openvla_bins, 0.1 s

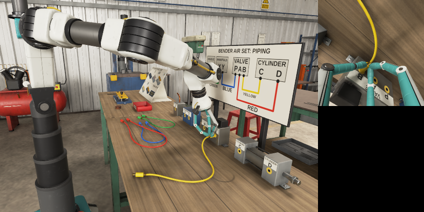R 230 128 931, 29 86 41, -53 -22 82, 4, tips 0 -18 197, 4 -1 199, -3 0 199. Camera 419, 0 -96 -27

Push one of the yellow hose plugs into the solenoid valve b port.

119 133 127 128 130 130 34 128 126 129 130 130 129 126 129 129
